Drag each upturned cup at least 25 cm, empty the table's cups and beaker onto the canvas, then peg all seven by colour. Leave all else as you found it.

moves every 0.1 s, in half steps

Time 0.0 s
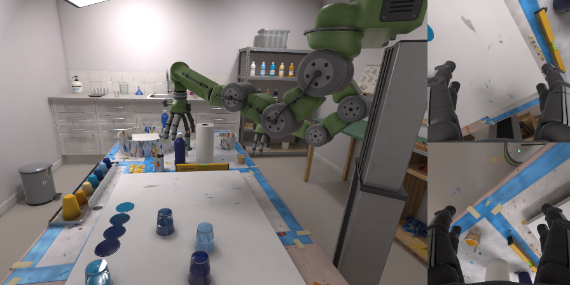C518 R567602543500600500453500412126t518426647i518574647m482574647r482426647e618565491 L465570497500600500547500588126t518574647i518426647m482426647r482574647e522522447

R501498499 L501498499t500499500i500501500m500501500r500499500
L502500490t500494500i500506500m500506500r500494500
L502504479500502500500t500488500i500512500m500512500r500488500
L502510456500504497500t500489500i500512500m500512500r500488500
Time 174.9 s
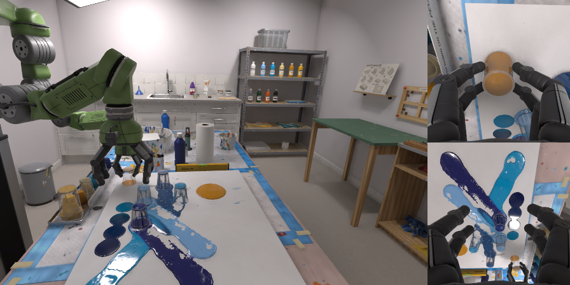C518 R446567381500600500401500486087t519448646i518552646m482551647r482449647e376526403 L408616488500600500599500514038t519527647i518472647m482473647r482526647e333557510

Lt499500500i500501500m500505500r500495500
Lm500500499r500498500
Lt500496499i500506499m500505499r500495499
Lt500491498i500512497m500510497r500490497
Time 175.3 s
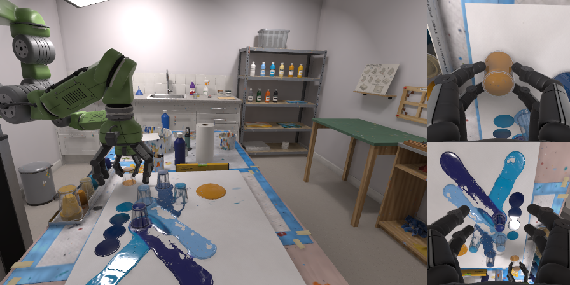C518 R446567381500600500401500486087t519448646i518552646m482551647r482449647e376526403 L408616488500600500599500514038t518527647i518473647m482474646r482525647e333557510

Li500511497
L497492503
L497482503
L497468497
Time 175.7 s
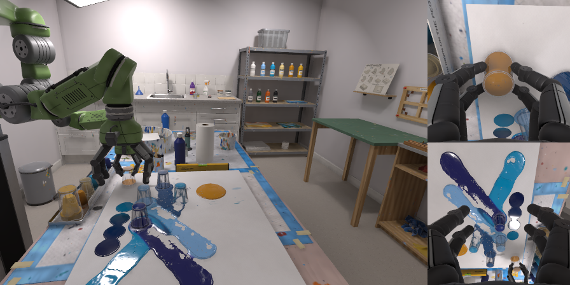C518 R446567381500600500401500486087t519448646i518552646m482551647r482449647e376526403 L407614488500600500599500514035t518525647i518474647m482476646r482523646e333557511

L495458489501502501500
L488462464
L480472436
L475482410
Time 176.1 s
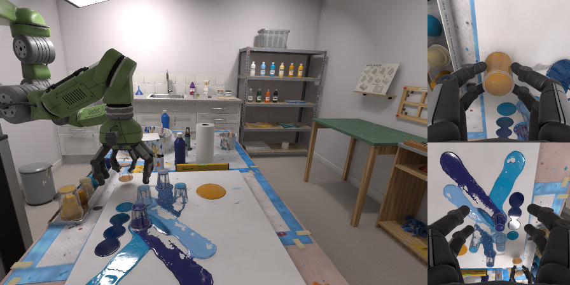C518 R446567381500600500401500486087t519448646i518552646m482551647r482449647e376526403 L406607481500600501599500513035t518525647i518474647m482476646r482523646e334555508

L473488405
L478492425
L484494452499500499500t500492498i500511497m500510498r500490497
L492496477t500493498i500510497m500508498r500492497
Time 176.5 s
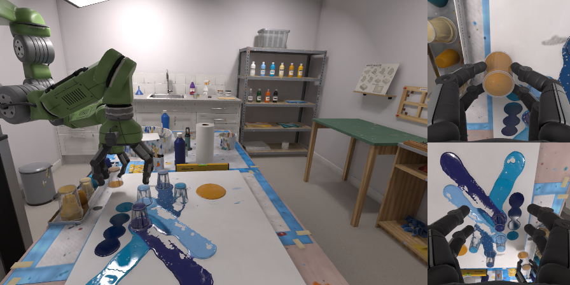C518 R446567381500600500401500486087t519448646i518552646m482551647r482449647e376526403 L402605465500600501599500513035t518525647i518474647m482476646r482523646e335554502

hold
hold
hold
hold
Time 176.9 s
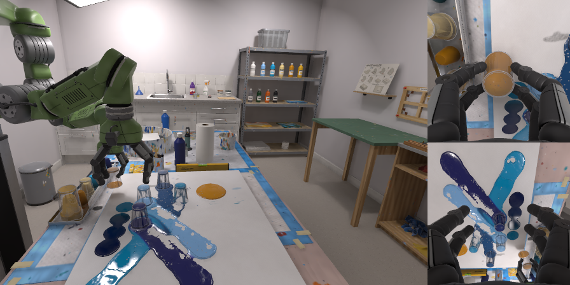C518 R446567381500600500401500486087t519448646i518552646m482551647r482449647e376526403 L401605464500600501599500513034t519525647i518474647m482476646r482523646e335554502

hold
L499500501
hold
L500500503
hold
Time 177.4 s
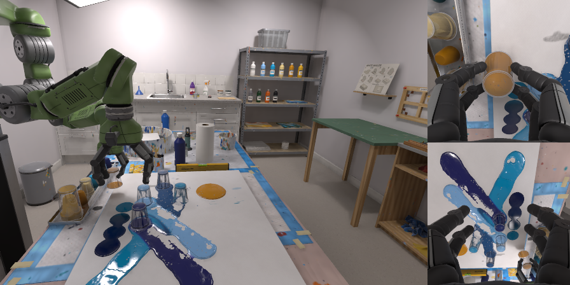C518 R446567381500600500401500486087t519448646i518552646m482551647r482449647e376526403 L401606464500600501599500513034t519525647i518474647m482476646r482523646e335554502

hold
hold
L486498500
L469500496
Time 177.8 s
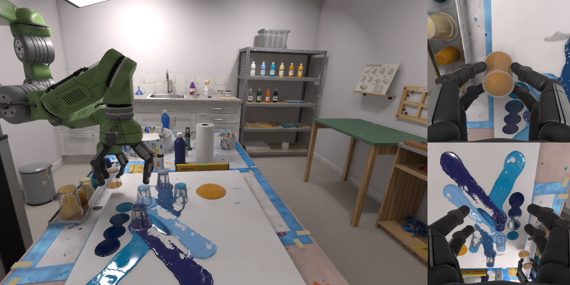C518 R446567381500600500401500486087t519448646i518552646m482551647r482449647e376526403 L400606464500600501599500513034t519525647i518474647m482476646r482523646e334554502

L442502494
L421504492
L404504489
L398506489499500501500t500492498i499512497m499510498r499490498
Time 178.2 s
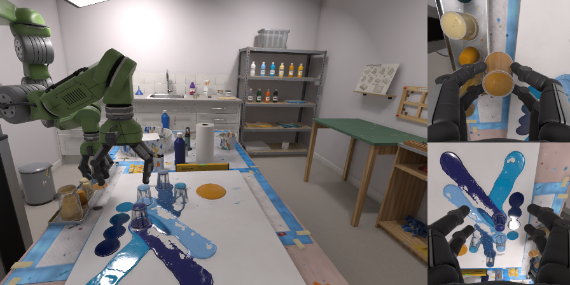C518 R446567381500600500401500486087t519448646i518552646m482551647r482449647e376526403 L384606462501600501599499513034t519525647i518474647m482476646r482523646e324557506

L401508489t500491497i499513496m499512497r499489497
L411516491t500490497i499514496r499488497
L435528493i499514496m499512496
L458540496i499514496m499512496
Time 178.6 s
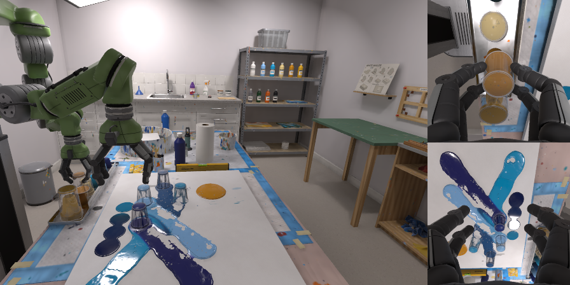C518 R446567381500600500401500486087t519448646i518552646m482551647r482449647e376526403 L368611460500600500599500513034t519524646i518474646m482476646r482523646e313560512

L482548498t500494498i499509498m499508498r499493498
L492554500i499509498m499507498r499493498
L497548500m499507498r499492498
L499540501t500492498i499511497m499509498r499491498
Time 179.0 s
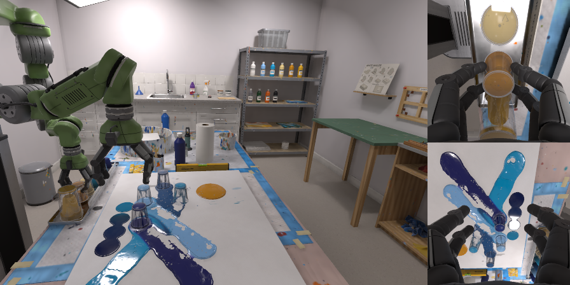C518 R446567381500600500401500486087t519448646i518552646m482551647r482449647e376526403 L367621459500600500599500513034t519525646i518474647m482476646r482523646e311563513

L499524501i499513496m499511497r499489497
L497514503t500493498i499510497m499508498r499492498
L497506503m499508498r499492498
Li499509498m499508498r499492498
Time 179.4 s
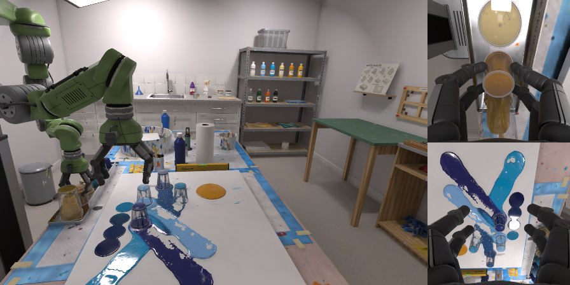C518 R446567381500600500401500486087t519448646i518552646m482551647r482449647e376526403 L366624460500600500599500513034t519525646i518474646m482476646r482523646e311564513

Li499509498m499508498r499492498
hold
Lt500495498i500507498m500506498r500494498
Lt500498500i500503500m500502500r500498500
Lt500501500i500499500m500499500r500501500
Lt500501500i500499500m500499500r500501500
L499496501t500502500i500498500m500498500r500502500
L499482501t500502500i500498500m500498500r500502500
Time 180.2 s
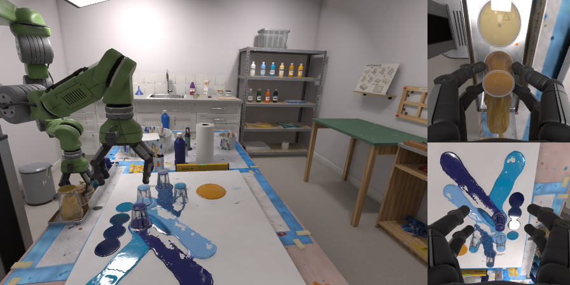C518 R446567381500600500401500486087t519448646i518552646m482551647r482449647e376526403 L366624460500600500599500513039t519527647i518472647m482474647r482525647e311564513

L500464503t500506500i500494500m500494500r500508500
L504446516t500511500i500489500m500489500r500512500
L509438536500498500500t499510500i500491500m500489500r500512500
L518448568
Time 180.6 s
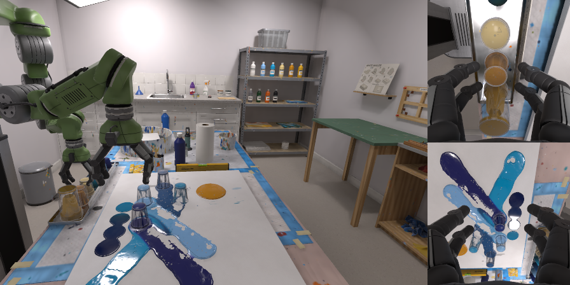C518 R446567381500600500401500486087t519448646i518552646m482551647r482449647e376526403 L368613464500600499599500513059t519538647i518462647m482464647r482537647e311562514

L526462597500496500500
L530472612
L531474617503496500500
L534474617503496500500
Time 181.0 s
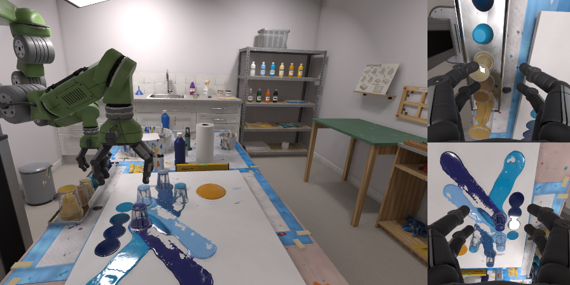C518 R446567381500600500401500486087t519448646i518552646m482551647r482449647e376526403 L375607487500600499599500516061t518539647i518462647m482462647r482539647e306559519

L534474617503496500500
L534474617503496500500
L533474618503496500500
Re501502501 L533474618501496499500e521476499
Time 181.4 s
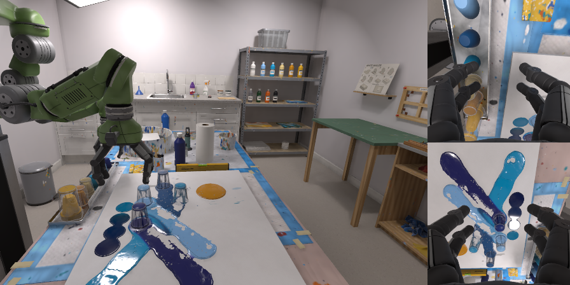C518 R446567381500600500401500486087t519448646i518552646m482551647r482449647e376526403 L382601510500600499598500519061t518539647i518462647m482462647r482539647e307556519

L533474618501496499500
L534474620503496500500
L534474617503494500500
L534472617
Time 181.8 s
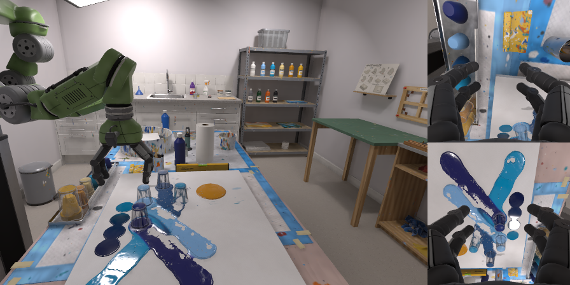C518 R446567381500600500401500486087t519448646i518552646m482551647r482449647e376527403 L389596534500600499597501522061t518539647i518462647m482462647r482539647e314551520

L531472617501496499500
L524472618501496499500
L517472616503496500500
L507470615503496500500
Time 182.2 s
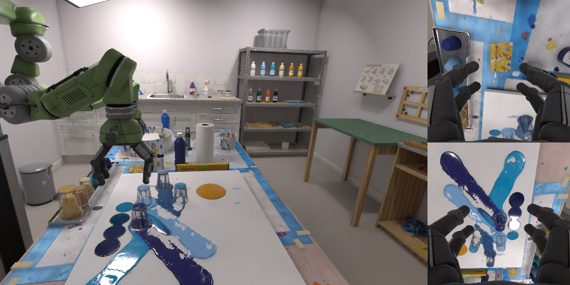C518 R446567381500600500401500486087t519448646i518552646m482551647r482449647e376527403 L394590557500600499597501525061t518539647i518462647m482462647r482539647e324547526

L497468613501494499500
L486466613501494499500
L476466611503494500500
L465464608503496500500
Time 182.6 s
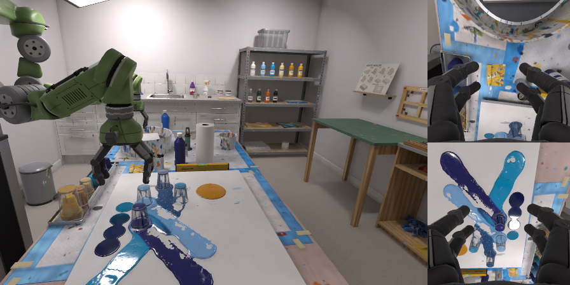C518 R446567381500600500401500486087t519448646i518552646m482551647r482449647e376527403 L391584580500600499596500529061t518539647i518462647m482462647r482539647e330541536

L455464606501494499500
L451464608501494499500
L448462608501494501500
L447462606501494501500
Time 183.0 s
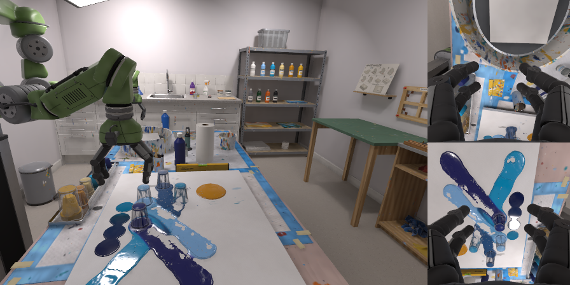C518 R446566381500600500401500486087t519448646i518552646m482551647r482449647e376527403 L381576602500600499595500532061t518539647i518462647m482462647r482539647e331535546

L448462605
L449464604503494500500
L448464602503494500500
L448464599503494500500
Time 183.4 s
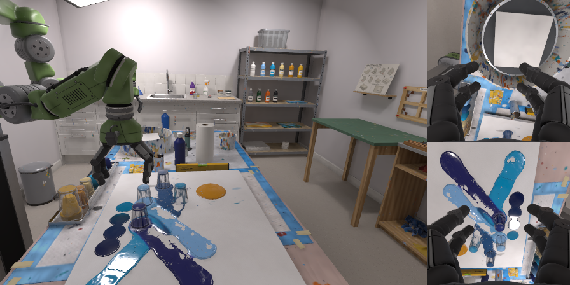C518 R446566381500600500401500486087t519448646i518552646m482551647r482449647e376527403 L371569624500600499593500536061t518539647i518462647m482462647r482539647e331527559

L453464592501496499500
L464474570500496500500
L476482545
L488492520
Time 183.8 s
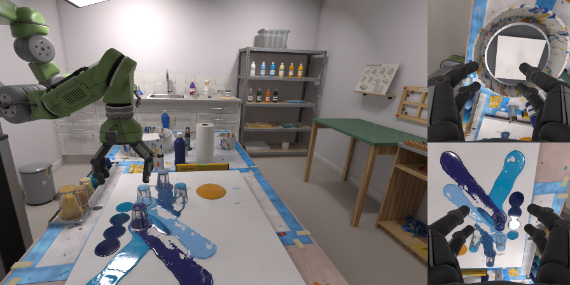C518 R446566382500600500401500486087t519448646i518552646m482551647r482449647e376527403 L364565637500600499592500538061t518539647i518462647m482462647r482539647e331520570

L496496504503500500500
hold
hold
hold
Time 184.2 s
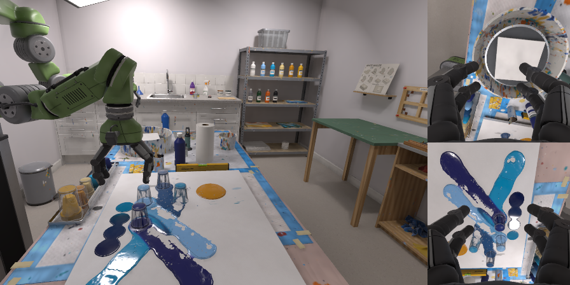C518 R446566381500600500401500486087t519448646i518552646m482551647r482449647e376526403 L364564638500600500592500538061t518539647i518462647m482462647r482539647e331520571

L499498499
hold
L499496496
hold
L499498496
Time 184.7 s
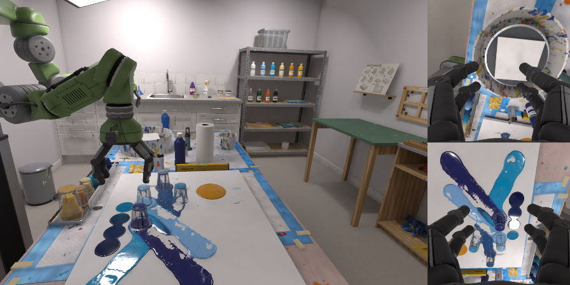C518 R446566382500600500401500486087t519448646i518552646m482551647r482449647e376527403 L364564637500600500592500538061t518539647i518462647m482462647r482539647e331520570

hold
hold
B500503500
B499513501
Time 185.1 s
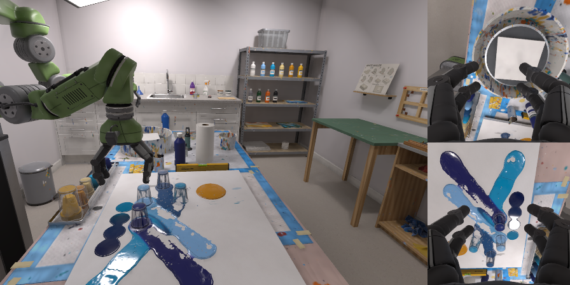C518 R446567382500600500401500486087t519448646i518552646m482551647r482449647e376527403 L364564637500600500592500538061t518539647i518462647m482462647r482539647e331520571

B499528502
B498541503
B498549503
B497552504
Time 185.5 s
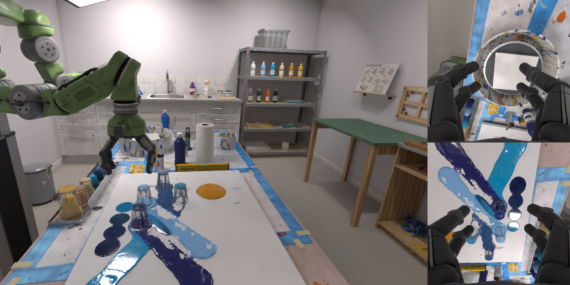C518 R444566400500600500401500486087t519448646i518552646m482551647r482449647e373526419 L360564655500600500592500539061t518539647i518462647m482462647r482539647e328520585

B498548504
B498539503
B499525501
hold
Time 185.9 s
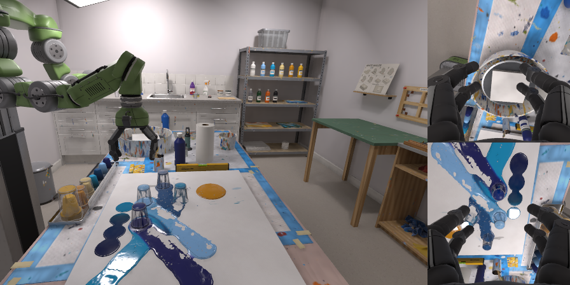C518 R441566417500600499401500485087t519448646i518552646m482551647r482449647e371527435 L356565671500600499592500540061t518539647i518462647m482462647r482539647e323520601

hold
hold
hold
hold
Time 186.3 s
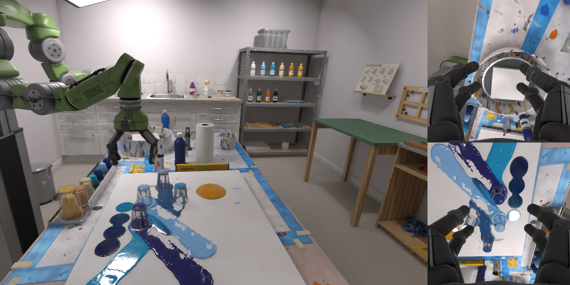C518 R442567413500600501401500485087t519448646i518552646m482551647r482449647e371527435 L356564668500600500592500540061t518539647i518462647m482462647r482539647e324520601

hold
hold
hold
hold
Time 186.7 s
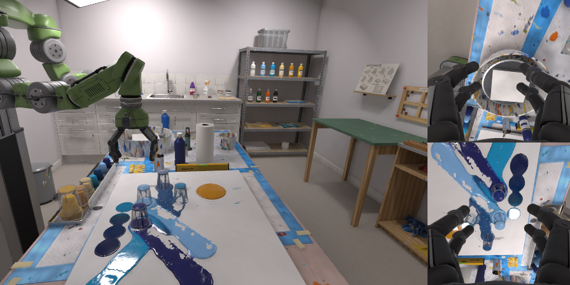C518 R441566416500600500401500485087t519448646i518552646m482551647r482449647e371527436 L356565670500600500592500540061t518539647i518462647m482462647r482539647e323520602

hold
R499502499t500501500i500499500r500501500
R495514515t500506500i500493500m500495500r500506500
R491532537t500512500i500488500m500489500r500512500e488522517
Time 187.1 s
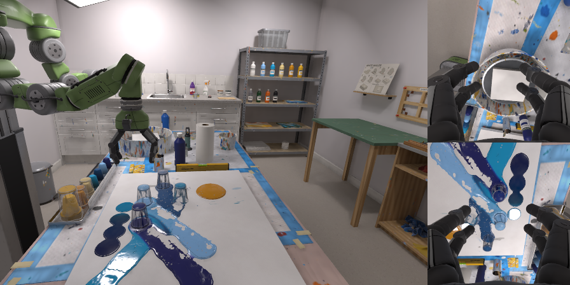C518 R441569417500600500401500485080t519452646i518548646m482549647r482452647e370527436 L356564669500600500592500540061t518539647i518462647m482462647r482539647e323520602

R487556559t500511500i500489500m500489500e479536531
R486572572t500500501i500496500m500497500r500503500
R484584579500502500500t500502500i500492500m500493500r500507500
R487582579t500497500i500498500m500497500r500502500
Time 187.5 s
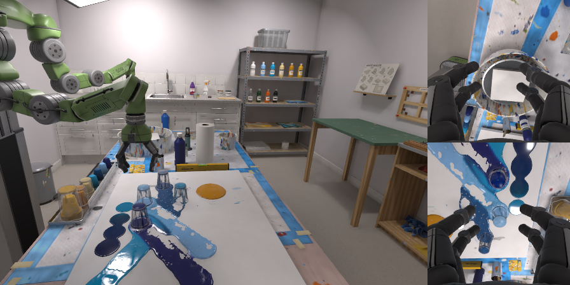C518 R439584432500600500401500486064t519458647i518538646m482540647r482461647e365537443 L356564669500600500592500540061t518539647i518462647m482462647r482539647e323520602

R487582579t500504500
R485578577501502499500t500504500i500496500m500495500r500504500
R486564563t500502500i500501500m500500499r500499500
R490548545t500501500m500501500r500499500
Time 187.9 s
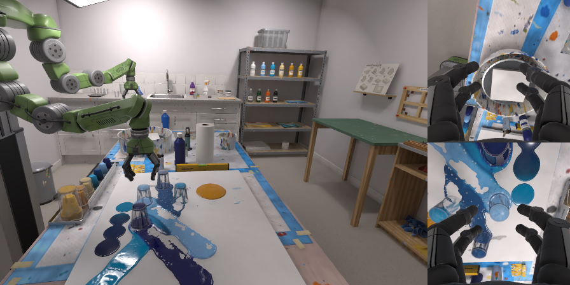C518 R436598447500600500401500487060t519461647i518537646m482537647r482463647e360547450 L356564669500600500592500540061t518539647i518462647m482462647r482539647e323520602

R494524522
R497508506
hold
hold
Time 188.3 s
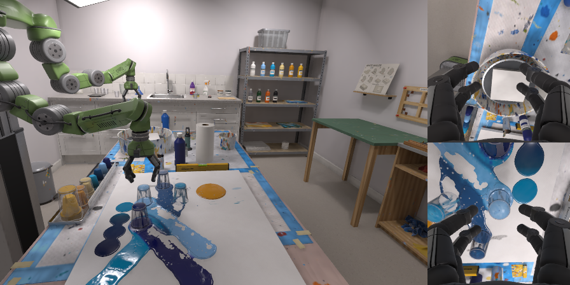C518 R436601449500600500401500487061t519461647i518539646m482539647r482461647e359548451 L356564669500600500592500540061t518539647i518462647m482462647r482539647e323520602

hold
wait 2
R499500496
hold
hold
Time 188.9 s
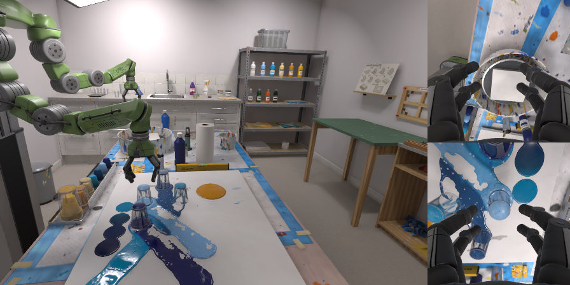C518 R436601448500600500401500487061t519461647i518539646m482539647r482461647e359548451 L356564669500600500592500540061t518539647i518462647m482462647r482539647e323520602

hold
R499506499t500505500i500495500m500495500r500505500
R499516499
R496532498t500502500i500498500m500497500r500502500
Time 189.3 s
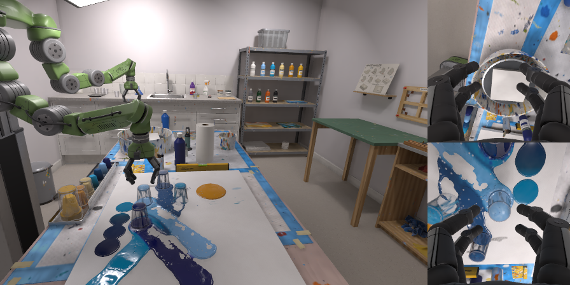C518 R436603448500600500401500487054t519465647i518535646m482535647r482465647e359549451 L356564669500600500592500540061t518539647i518462647m482462647r482539647e323520602

R497546497t500505499i500492499m500492499r500508499
R496554498501500501500t500502500i500498500m500497500r500502500
R497552497t500506499i500493499m500493499r500507499
R497538497t500499500i500502500m500502500r500498500
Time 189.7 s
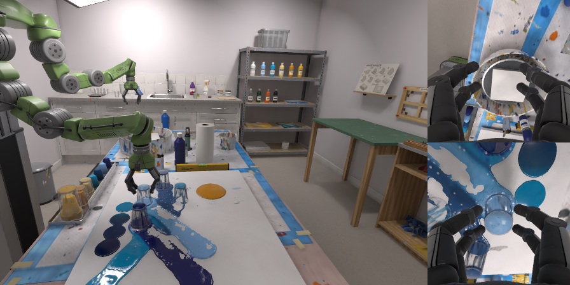C518 R436614448499600500401499487045t519469646i518530646m482530646r482470646e359552451 L356564669500600500592500540061t518539647i518462647m482462647r482539647e323520602

R499524499m500503500
R497510500i500504501
hold
hold
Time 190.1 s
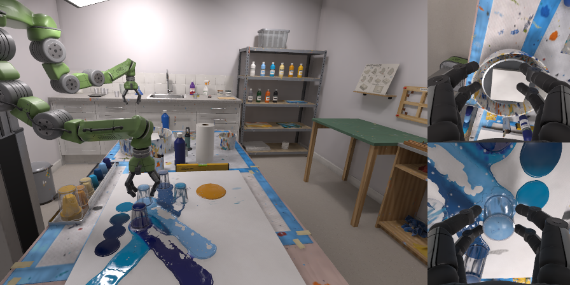C518 R436616448500600500401500487051t519467646i518534647m482533647r482467646e359552451 L356564669500600500592500540061t518539647i518462647m482462647r482539647e323520602

hold
Rt500502500i500497500m500497500r500502500
Rt500505500i500495500m500495500r500504500
Ri500495500r500504500
Rt500505500i500495500m500495500r500504500
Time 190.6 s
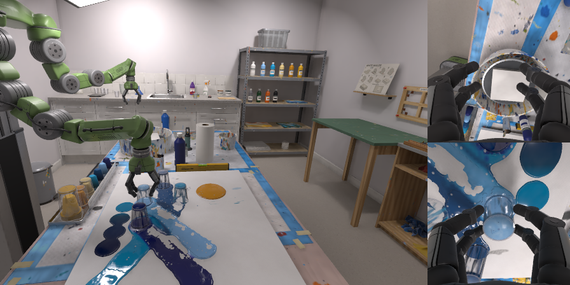C518 R436616448500600500401500487042t519471646i518530647m482529647r482470646e359553451 L356564669500600500592500540061t518539647i518462647m482462647r482539647e323520602

Rt500504500i500495500m500495500r500504500
Rt500504500i500495500m500495500r500504500
Rt500504500i500495500m500495500r500504500
Rt500499500i500495500m500500499r500499500
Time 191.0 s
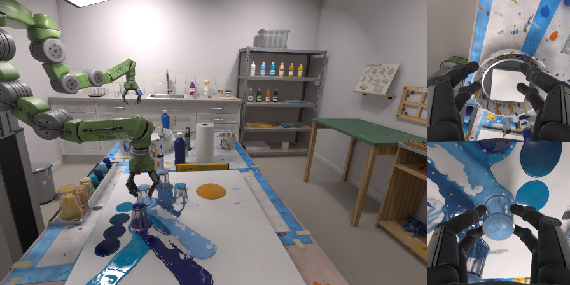C518 R436616448500600500401500487035t519475647i518525647m482526647r482473647e359553451 L356564669500600500592500540061t518539647i518462647m482462647r482539647e323520602

Rt500503499i500495498m500495498r500504499
Rt500507498i500491497m500490497r500510498
Rt500509498i500490497m500488498r500513497
R499492499t500507498i500492498m500492498r500510498
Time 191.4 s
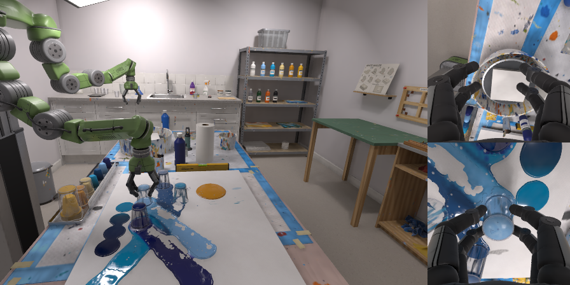C518 R436616448500600500401500487032t519476646i518524646m482524646r482474646e359553451 L356564669500600500592500540061t518539647i518462647m482462647r482539647e323520602

R499482499m500492498
R497470500i500491498m500491498
R493462507
R482462531499500499500i500491497
